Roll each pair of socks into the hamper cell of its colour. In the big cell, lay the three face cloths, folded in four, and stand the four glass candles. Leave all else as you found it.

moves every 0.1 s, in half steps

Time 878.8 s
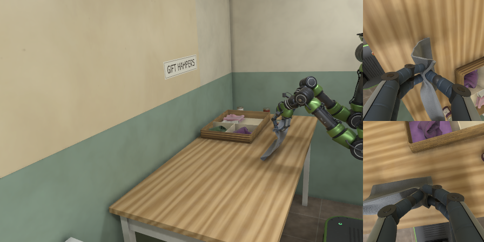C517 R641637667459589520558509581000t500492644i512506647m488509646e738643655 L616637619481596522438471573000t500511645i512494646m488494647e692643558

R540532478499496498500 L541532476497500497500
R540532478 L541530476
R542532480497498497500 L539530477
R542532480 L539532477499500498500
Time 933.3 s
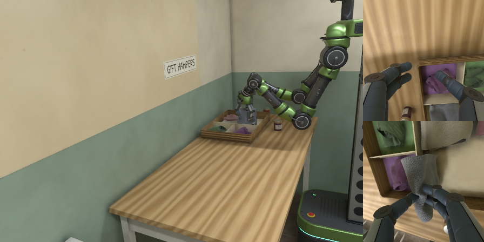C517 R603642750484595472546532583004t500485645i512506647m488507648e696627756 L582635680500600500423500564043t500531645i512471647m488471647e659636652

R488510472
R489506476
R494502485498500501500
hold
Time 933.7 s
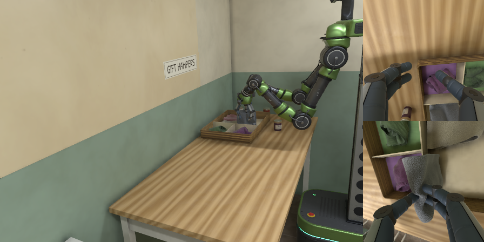C517 R600644746484594471546534582004t500485645i512506647m488507648e695627754 L582635680500600500423500564043t500531645i512471647m488471647e659636652

hold
hold
hold
hold
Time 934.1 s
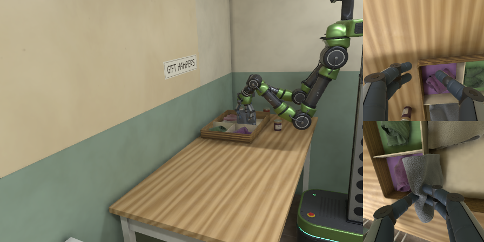C517 R600643745484594470546534582004t500485645i512506647m488507648e695627754 L582635680500600500423500564043t500531645i512471647m488471647e659636652

hold
hold
R502504499495500504500
R501510498491500507500
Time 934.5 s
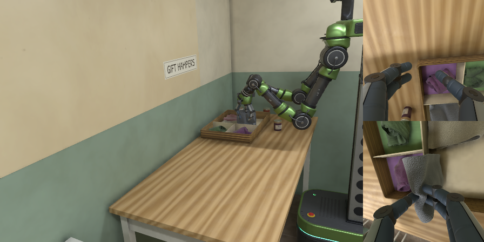C517 R600644745483594470546535582004t500485645i512506647m488507648e696627754 L582635680500600500423500564043t500531645i512471647m488471647e659636652

R501518498484500509500
R502524499480500512500
R504530505482500509500
R507534510486500508500
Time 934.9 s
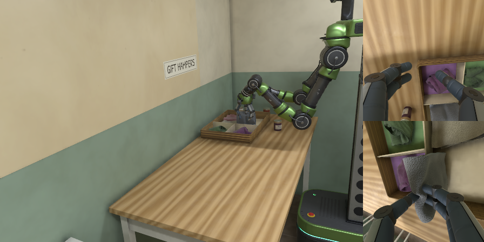C517 R600647745479590461544544579004t500485645i512506647m488506648e699629755 L582635680500600500423500564043t500531645i512471647m488471647e658636652

R511534518
R514532521495500504500
R517532522
R515530525
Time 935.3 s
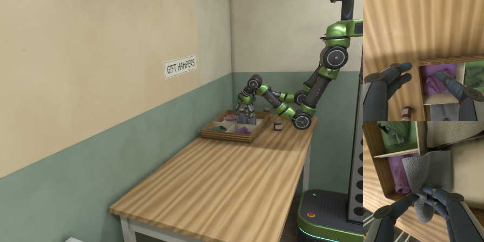C517 R601653748477588458542548577004t500485645i512506647m488506648e702631756 L582635680500600500423500564043t500531645i512471647m488471647e658636652

R516528527
R516528529
R518528528
R518528528
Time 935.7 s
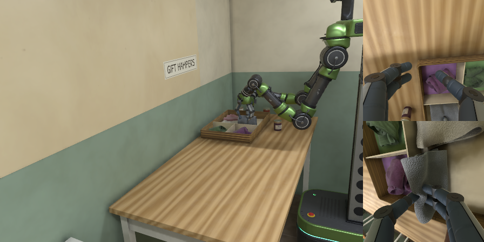C517 R604657752477588458542548577004t500485645i512506647m488506648e703631757 L582635680500600500423500564043t500531645i512471647m488471647e658636652

R518526528
R518526528
R518526528502500499500
R518526528
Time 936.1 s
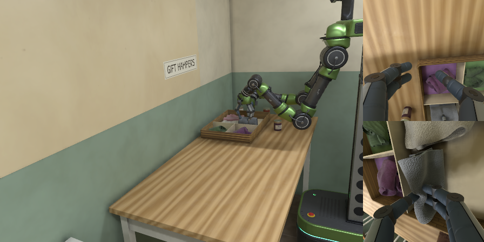C517 R606662757477588458543548577004t500485645i512506647m488506648e705632758 L582635680500600500423500564043t500531645i512471647m488471647e658636652

R518526528
R518526528502500499500
R518526528504500499500
R518524526
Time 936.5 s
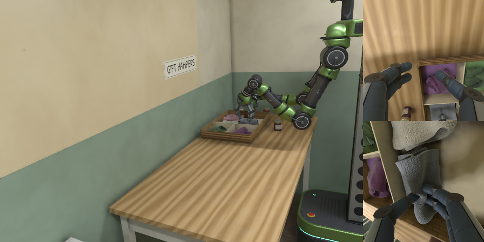C517 R609666761477588459543547577004t500485645i512506647m488506648e707632759 L582635680500600500423500564043t500531645i512471647m488471647e658636652

R515522523
R512518520501500498500
hold
hold
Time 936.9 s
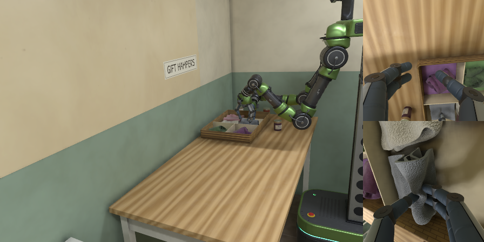C517 R611670765478589460543546578004t500485645i512506647m488506648e707632760 L582635680500600500423500564043t500531645i512471647m488471647e658636652

hold
hold
R504502501504500499500
R505504505506500498500
R507510509511500495500
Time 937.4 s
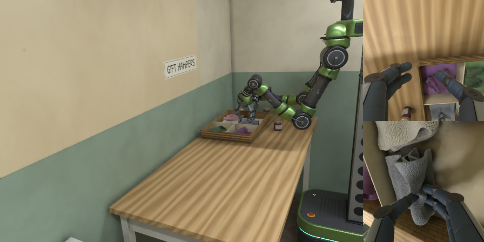C517 R611670765479590462544544579004t500485645i512506647m488506648e707632760 L582635680500600500423500564043t500531645i512471647m488471647e659636652

R508512512515500494500
R510512514516500491500
R511510518514500492500
R511508516512500492500
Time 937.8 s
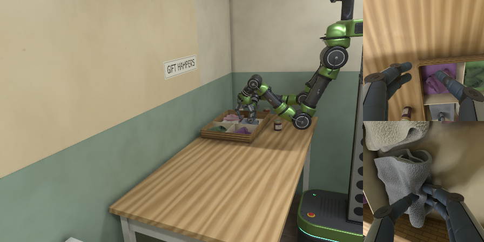C517 R613673768483594469545535582004t500485645i512506647m488507648e707632760 L582635680500600500423500564043t500531645i512471647m488471647e659636652

R510504514511500495500
R507502509
hold
hold
hold
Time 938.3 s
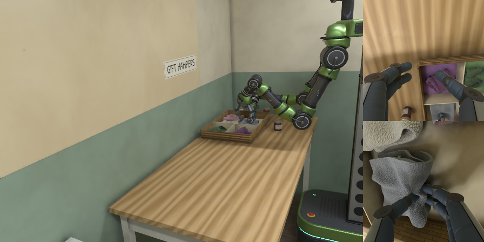C517 R613673769485595473546531583004t500485645i512506647m488507648e707632760 L582635680500600500423500564043t500531645i512471647m488471647e658636652

R502498501498500501500t500517493i500486493m500485493
R502498501493500504500t500507497i500497497m500497497
R502496499489500505500t500488500i500519500m500518500
R502494499486500508500t500474500i500530500m500529499
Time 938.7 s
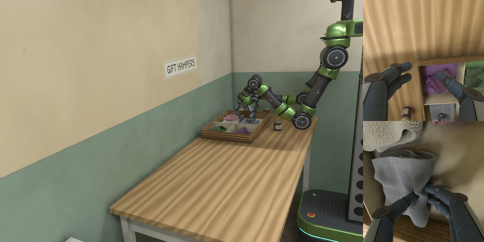C517 R614673769483594469545535582017t500480645i512514647m488515648e707632760 L582635680500600500423500564043t500531645i512471647m488471647e658636652

R502492499488500508500t500472500i500528500m500527499
R501492498488500508500t500480500i500522499m500521499
R501492498489500505500t500493500i500511499
R501492496
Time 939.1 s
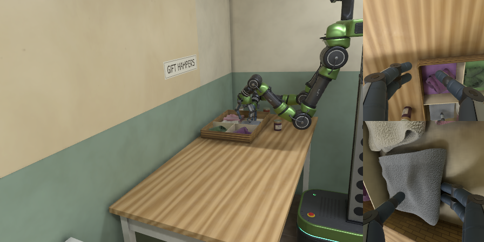C517 R613672769480591463544542579066t500457645i512540647m488540647e708633761 L582635680500600500423500564043t500531645i512471647m488471647e658636652

R498492494495500504500t500501500m500502500
R498492494
R498492494
R498490492500500500500
